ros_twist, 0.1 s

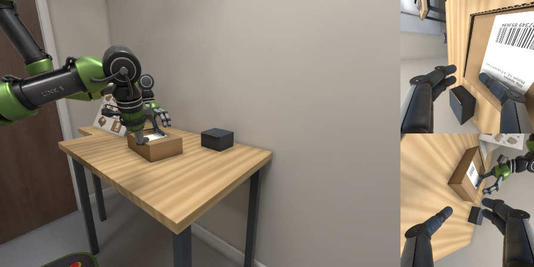R 420 -182 173, 51 68 -53, 32 42 85, 53, tips 0 -36 146, 12 35 147, -12 34 147. L 570 -2 113, 10 -79 -60, -7 60 -80, 40, tips 0 30 146, 12 -28 147, -12 -27 147. Base. Camera 197 -757 325, 58 77 -28, 80 -60 0

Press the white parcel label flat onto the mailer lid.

right_twist: {linear: {x: 0.000, y: 0.000, z: 0.000}, angular: {x: 0.00, y: 0.00, z: 0.00}}
right_gripper: {position: 0.053}
right_thumb: {thumb_x: 0.000, thumb_y: 0.000, thumb_z: 0.000}
right_index: {index_x: 0.000, index_y: 0.000, index_z: 0.000}
right_middle: {middle_x: 0.000, middle_y: 0.000, middle_z: 0.000}
left_twist: {linear: {x: -0.006, y: -0.002, z: -0.006}, angular: {x: 0.00, y: 0.00, z: 0.00}}
left_gripper: {position: 0.040}
left_thumb: {thumb_x: 0.000, thumb_y: 0.000, thumb_z: 0.000}
left_index: {index_x: 0.000, index_y: 0.000, index_z: 0.000}
left_middle: {middle_x: 0.000, middle_y: 0.000, middle_z: 0.000}
cmd_vel: {linear: {x: 0.000, y: 0.000}, angular: {z: 0.00}}
